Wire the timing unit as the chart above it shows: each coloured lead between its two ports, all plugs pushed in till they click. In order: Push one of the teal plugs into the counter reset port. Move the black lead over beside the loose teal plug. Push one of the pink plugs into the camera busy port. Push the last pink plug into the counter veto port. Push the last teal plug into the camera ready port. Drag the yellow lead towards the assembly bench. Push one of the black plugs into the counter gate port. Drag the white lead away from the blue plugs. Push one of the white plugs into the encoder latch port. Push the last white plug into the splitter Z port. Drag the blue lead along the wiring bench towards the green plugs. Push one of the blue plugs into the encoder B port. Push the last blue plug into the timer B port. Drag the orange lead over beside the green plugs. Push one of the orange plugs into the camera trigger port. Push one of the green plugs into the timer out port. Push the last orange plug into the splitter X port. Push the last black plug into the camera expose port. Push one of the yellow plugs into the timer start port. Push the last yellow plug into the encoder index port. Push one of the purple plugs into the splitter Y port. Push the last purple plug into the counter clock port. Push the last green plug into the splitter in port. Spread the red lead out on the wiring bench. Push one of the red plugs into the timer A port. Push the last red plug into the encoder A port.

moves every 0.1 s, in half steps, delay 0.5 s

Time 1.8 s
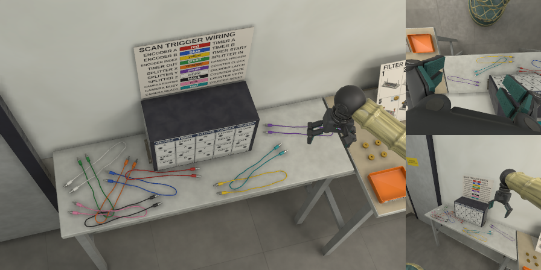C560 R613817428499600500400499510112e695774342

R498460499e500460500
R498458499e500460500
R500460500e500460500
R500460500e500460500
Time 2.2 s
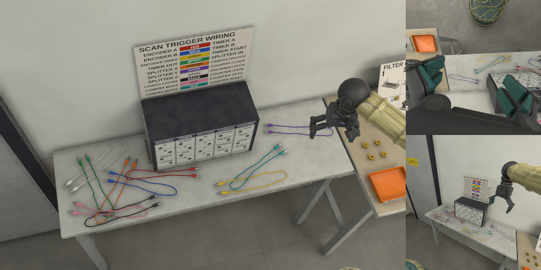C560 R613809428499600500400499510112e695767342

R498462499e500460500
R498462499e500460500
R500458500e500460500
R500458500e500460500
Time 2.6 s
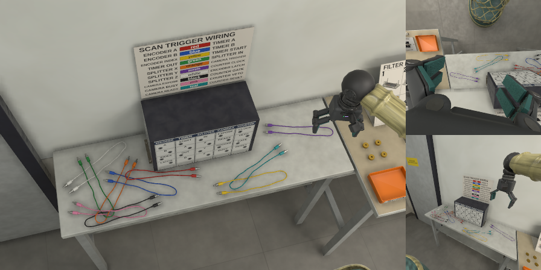C560 R613800428499600500400499510112e695758342

R500460500e500460500
R498462499e500460500
R498460499e500460500
R498460499e500460500
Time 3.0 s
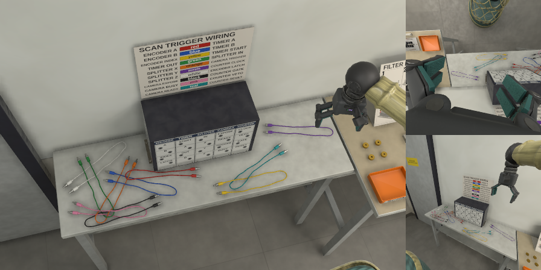C560 R612791428499600500400499510112e695749342

R500460500e500460500
R500462500e502460501
R500458500e500458500
R498456499e500458500
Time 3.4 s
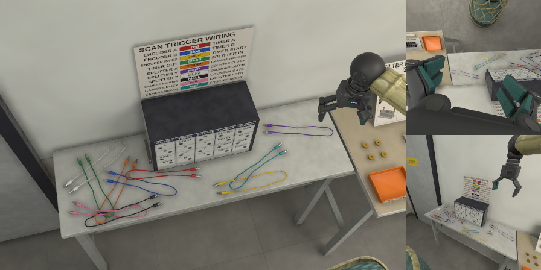C560 R613781428499600500400499510112e695738342

R498458499e500460500
R500460500e500460500
R500460500e500460500
R498460499e500460500
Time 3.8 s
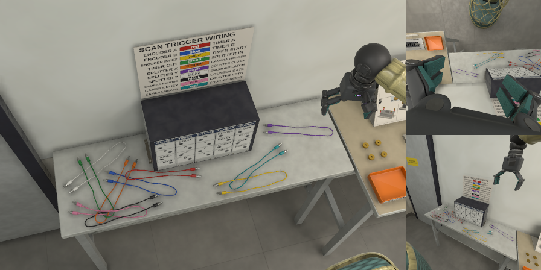C560 R613773428499600500400499510112e695731342

R498460499e500460500
R498458499e500460500
R500460500e500460500
R500464500e502460501
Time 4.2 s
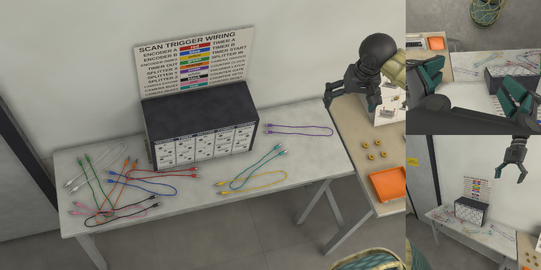C560 R613763428499600500400499510112e695720342

R500470500e504462501
R498476499e503468503
R498482499e502478501
R500488500e500488500
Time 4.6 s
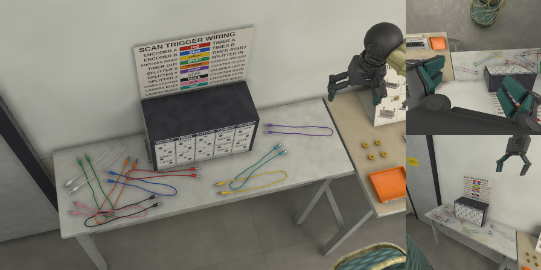C560 R612754428499600500400499510112e695711342

hold
hold
R498498499
B500500503
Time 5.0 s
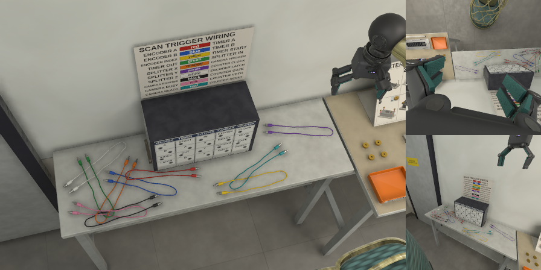C560 R613748428499600500400499510112e696705342

B500500511
B500500523
B500500534
R495500502 B500500543
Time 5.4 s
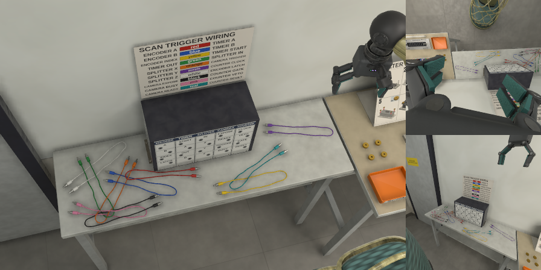C560 R613747429499600500400499510112e696704342

B500500552
R496498500 B500500561
B500500567
R496500500 B500500572
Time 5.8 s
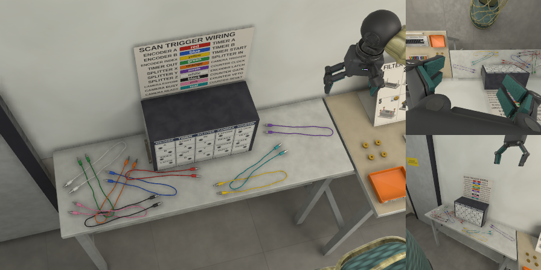C560 R603746429499600500400499503112e691704349

R497500498 B500500575
B500500577
B500500577
B500500575
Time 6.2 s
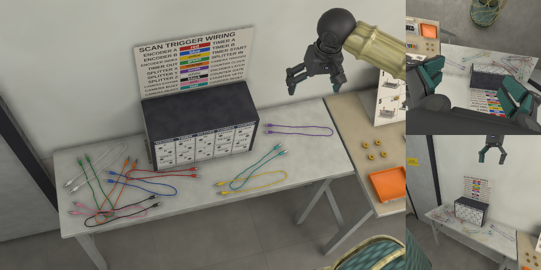C560 R578746429499600500401499488112e680704361

B500500571
B500500566
B500500560
B500500552
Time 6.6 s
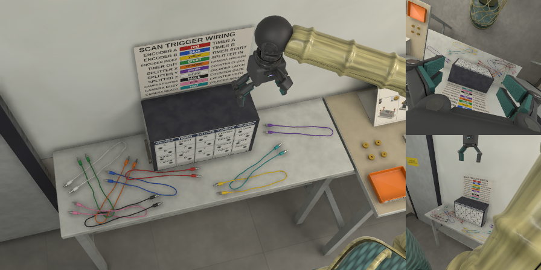C560 R537746420499600500407499462112e650703382

B500500543
R503500501 B500500532
B500500521
B500500510
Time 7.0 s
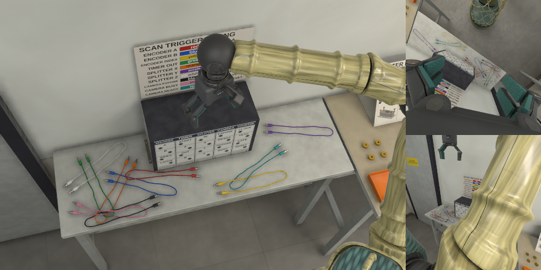C560 R507746406499600500417499444112e626703392

R504498500 B505500503
B516500500
B529500499
B540500499
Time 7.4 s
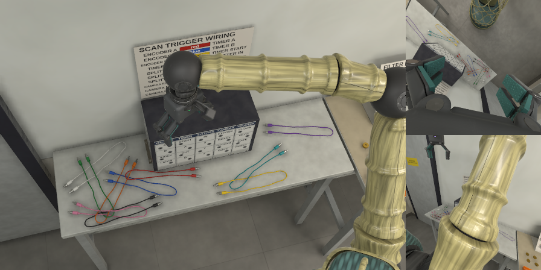C560 R494747396499600500423499436112e613703395

B549500499
R497502503 B553500499
B552500500
B548500500
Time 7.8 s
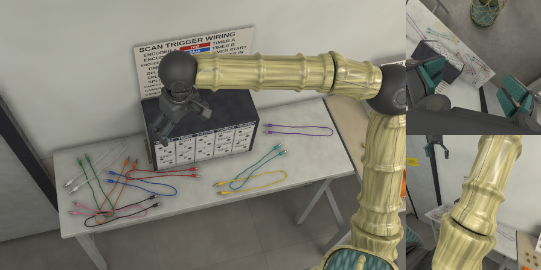C560 R491746398499600500424499435112e611703398

B540500500
B528500500
B515500500
hold
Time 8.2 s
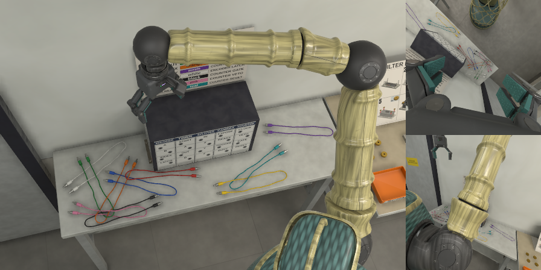C560 R475747419499600500424499436112e594704418

hold
hold
hold
hold
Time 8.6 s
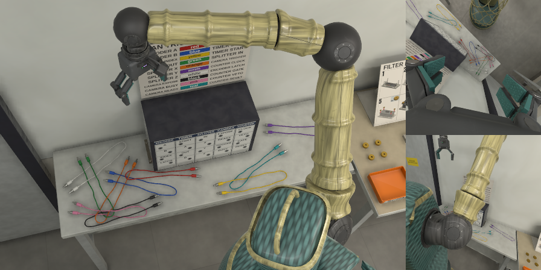C560 R466747429499600499424499436112e587704427

hold
hold
hold
hold
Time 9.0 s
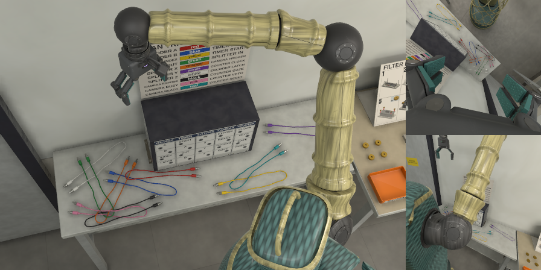C560 R466746428499600500424499436112e586704427

hold
E489509
E463529
E430555
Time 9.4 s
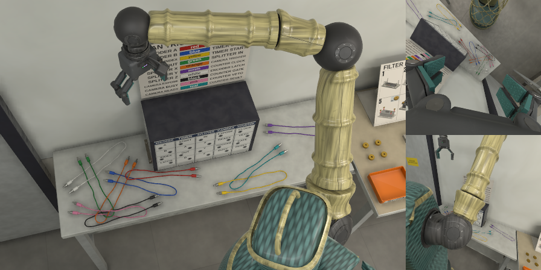C560 R467746428499600500424499436112e586704427

E399580
E379596
E373600
E384591
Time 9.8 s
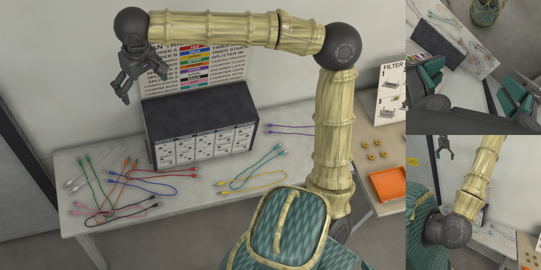C560 R467746428499600500424499436112e586704427

E410571
E445543
hold
hold
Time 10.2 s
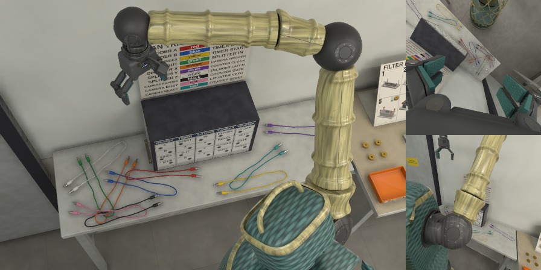C560 R467746428499600500424499436112e586704427

hold
hold
hold
hold
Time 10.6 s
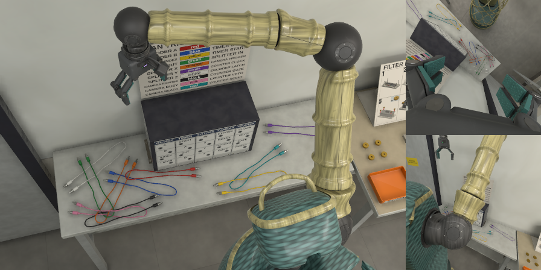C560 R467746428499600500424499436112e586704427

R514516502
R532536506
R555558513500504500500
R570574517500510500460e571520528
R578584518500518500460e580522526
R578586518500526500460e580520518
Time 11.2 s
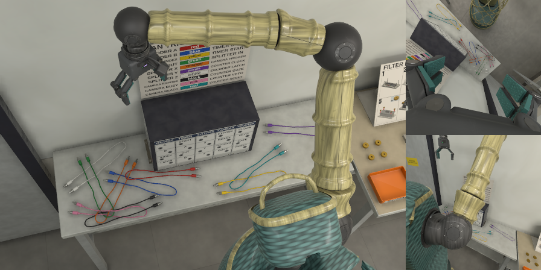C560 R467747428499600500424499436112e587704428

R578588518500530500460e578520513
R578588518500530500460e574520510
R578588518500530500474e572522510
R580590518501532498500e569524508
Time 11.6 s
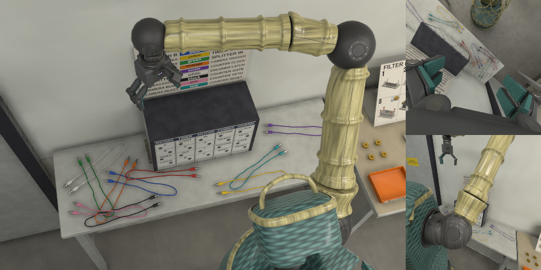C560 R480761431499600500420499440109e602707433

R580590518501532498500e570548530
R578588518500532500500e574560539
R579590522502532501500e570552524
R580590520502532499500e565542512
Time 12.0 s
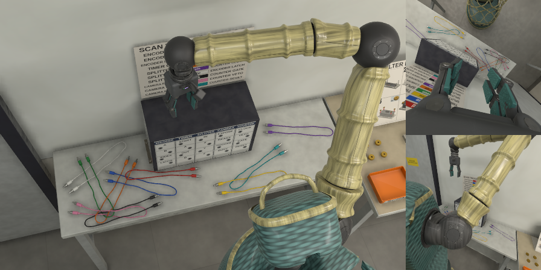C560 R495779435499600500410499457048e615711435

R576588517501532498500e565542507
R576588517501532498500e563544507
R577590521501532498500e563548507
R577590523500532500500e563552505
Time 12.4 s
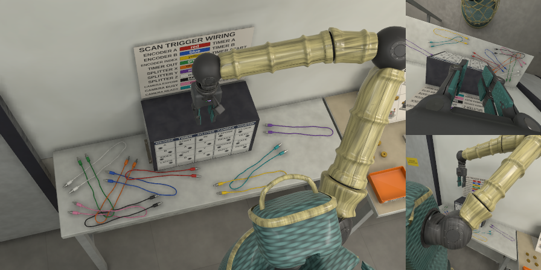C560 R515802440499600500401499484034e636723442

R577590523501532498500e563556505
R577588523502532499500e562560502
R574590525502532499500e563564500
R573590527502532499500e561570500
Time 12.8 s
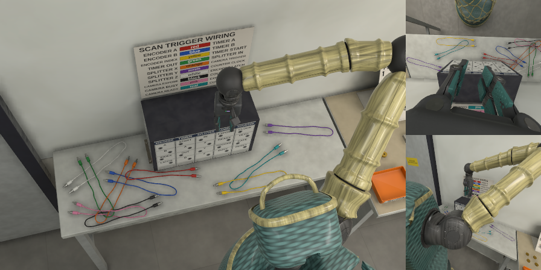C560 R530820444499600501400499505034e647731443

R572592530501532498500e559574497
R568588531501530498500e556574496
R547562523503522497500e550586501
R525532514503512497500e546608508
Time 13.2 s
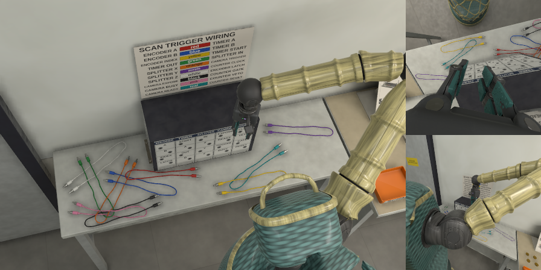C560 R550843450499600501406499533034e665749444

R516522509502508499500e542632507
R515522511501508498500e541636502
R517522512501508498500e528634498
R517522512501508498500e526628491
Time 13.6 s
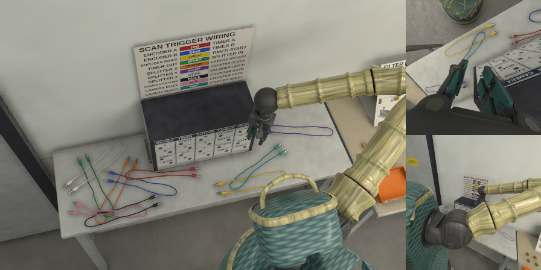C560 R565863456500600500416500554034e678768444

R516522509502506499500e519614487
R518522510502508499500e514602481
R524534516501512498500e511592476
R533548523501514498500e516584467
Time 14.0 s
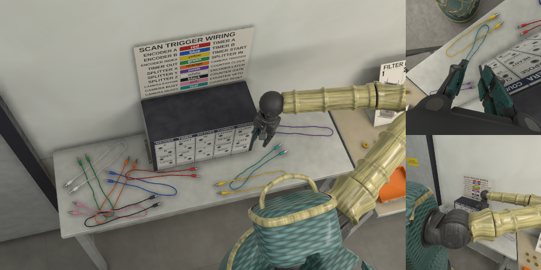C560 R568868458500600501419500559034e686791444

R539554524501516498500e519580460
R542562527501516498500e516582455
R546580535501514498500e518580449
R549596538502512499500e518564447
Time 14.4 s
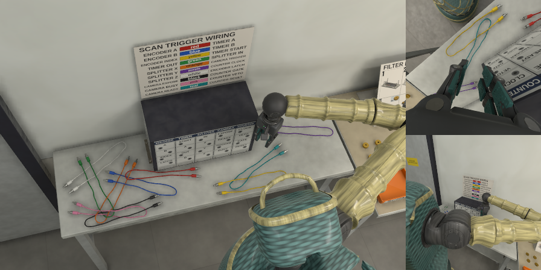C560 R572875461500600501424499564034e691824439

R544604532e513546456
R532594524
R519572514501498498500e507484498
R508546507e505464512
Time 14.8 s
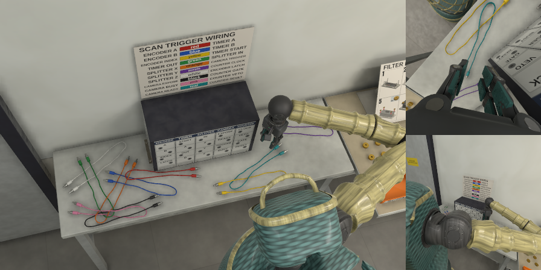C560 R580886466500600500431500572034e695839432

R501520502e501478509
R500506500e501494502
hold
R500498500
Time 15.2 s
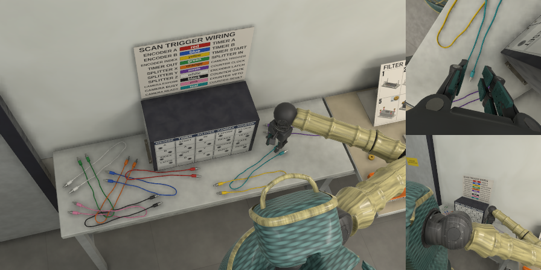C560 R588908472500600501435500576034e698850423

hold
hold
hold
hold
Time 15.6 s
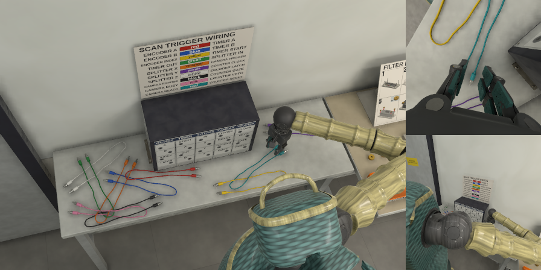C560 R590915473501600501434500575034e699845424

R498498499
hold
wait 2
R493520504500504500491
R487540509500508500500e485496521
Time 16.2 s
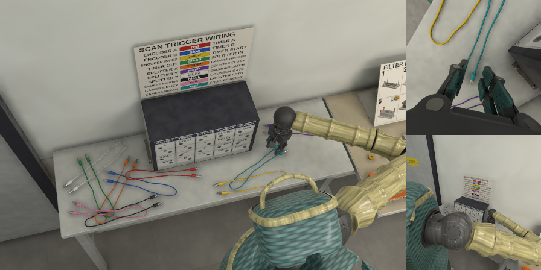C560 R590914473501600501434500575034e698845424

R489542507e487504515
R496536501e495510503
R499526498502500501500e499512498
R501518498e499510496
R501510498
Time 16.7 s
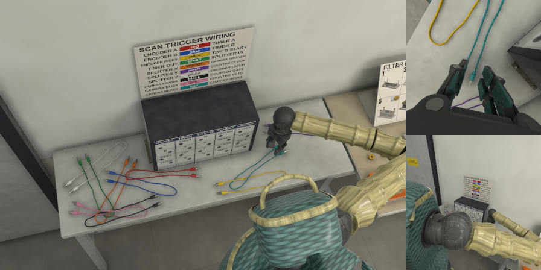C560 R588917474501600501436500577026e697844427

R498504499500500500475
hold
hold
R500500500
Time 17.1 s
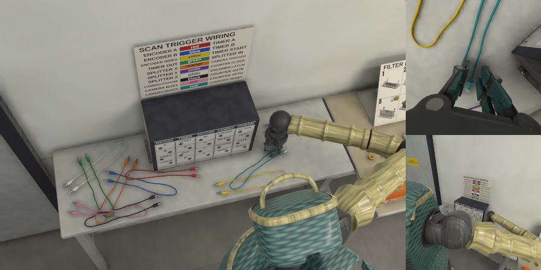C560 R588924475501600501437500578025e696845428

R500498500
R500492500
R499480498
R499464498e504486501
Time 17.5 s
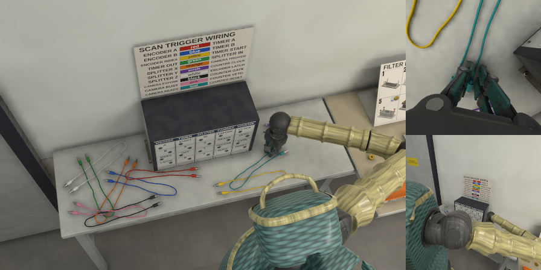C560 R588926475501600501437500578012e696846428

R499446498e506484500
R495420494e506482500
R491400489498496499500e503482503
R479400473499480498500e500470515
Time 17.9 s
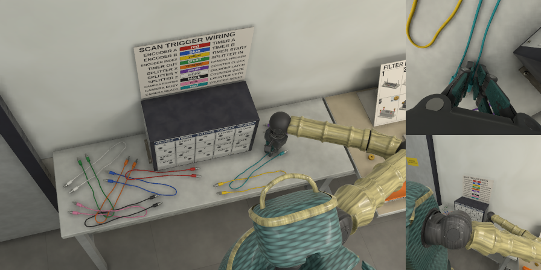C560 R588925475501600501437500578011e696846428

R467414457501460498500e495438530
R459446448501444498500e489412543
R458476445501434498500
R457492443501428498500
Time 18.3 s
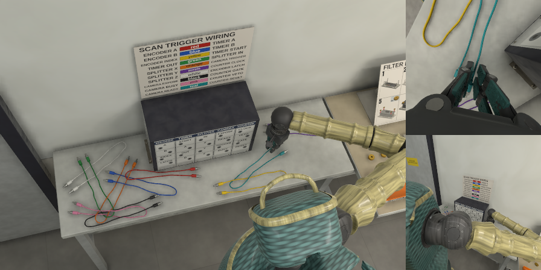C560 R587910474501600501437499577011e698842427

R454500440500424500500
R452510446500424500500
R455518455500432500500
R459526464499440502500
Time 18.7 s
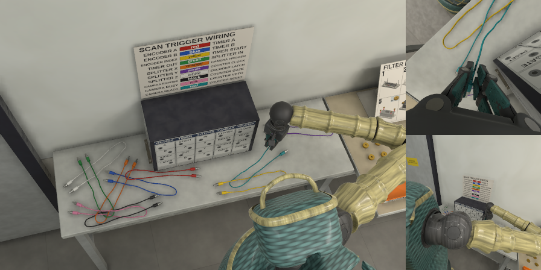C560 R580895464502600503415500552011e695826435

R466548489499462502500
R473570515499486502500
R478574525
R487558528e442482533
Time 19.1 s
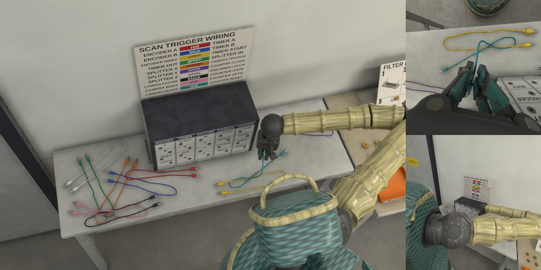C560 R572895454501600505400501505012e687807445

R494534519e469488518
R497512510
R501504504
R499500502
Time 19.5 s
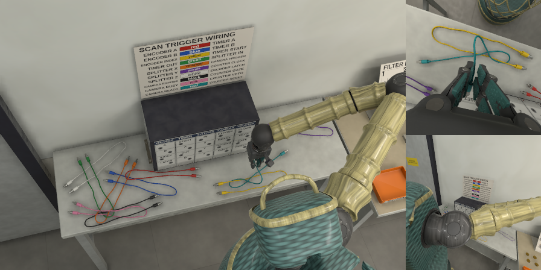C560 R563908452500600505403501476012e664787461

hold
hold
hold
R499498504498498499500
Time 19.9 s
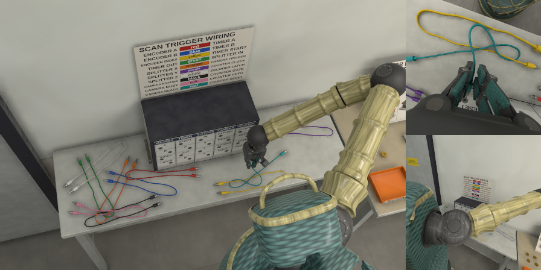C560 R562914455499600505403500477011e659786464

R497498510496498501500
R495498509496498501500
R498500508
R497500510
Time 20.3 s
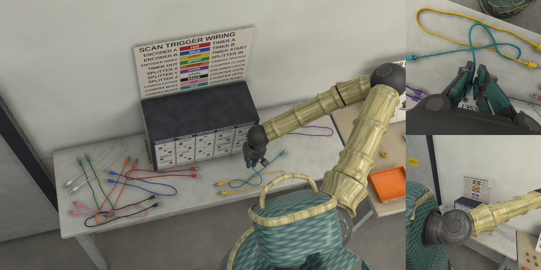C560 R562915456499600505403500476011e659786464

R497500510
R496498511
R495500515
R494500519
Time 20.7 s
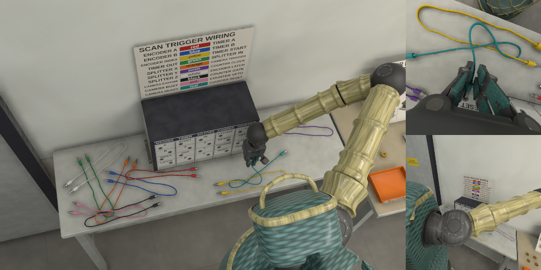C560 R561914458498600503403499475011e659785464

R495500517
R495500517
hold
hold
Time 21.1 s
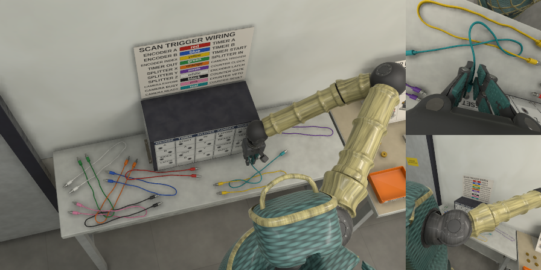C560 R561914460498600502403499475011e658785464

R498500508
R497500503502500501510
hold
hold
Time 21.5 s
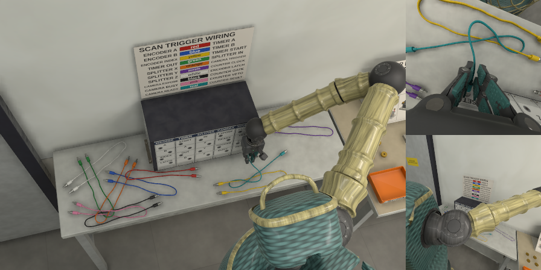C560 R561914461499600502403499475011e657784465

R501500498
R501496496
R502490492
R502482488
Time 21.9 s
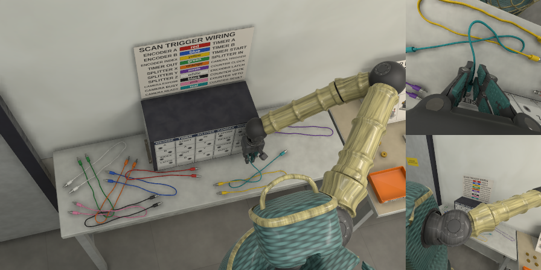C560 R561914461498600502403499475015e657784465

R500468479e521500487
R495456469e519494487
R471446451e482474503
R443444441499496498513e439452523
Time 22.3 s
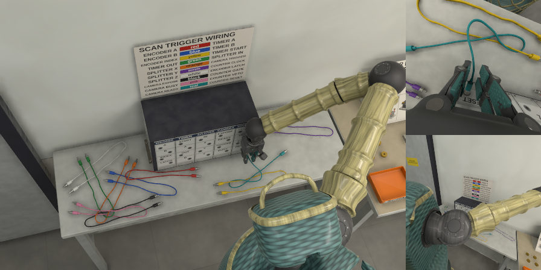C560 R561914461498600502403499475022e658784464

R417458443493484496500e390440539
R403476449487472496500e361444543
R395486453485466493500e345454543
R390492456485464493500e341470535
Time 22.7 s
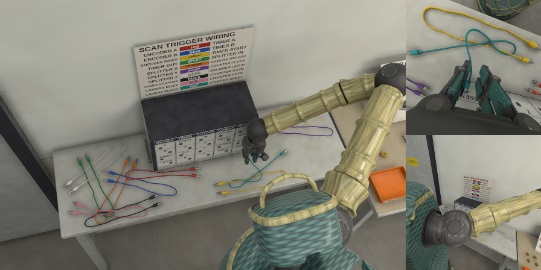C560 R560906456498600503403499475022e660782462

R386496457483462493500e339482526
R382498456484460491500e339496520
R380498455484460491500e342502510
R380500455485460489500e344514503
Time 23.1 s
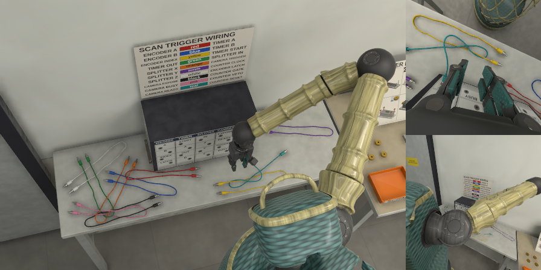C560 R542898444501600497408500461035e631770471

R379500457487460488500e347524495
R379502457487460488500e350528486
R379504457489460488500e351532475
R381504458491460487500e354536466
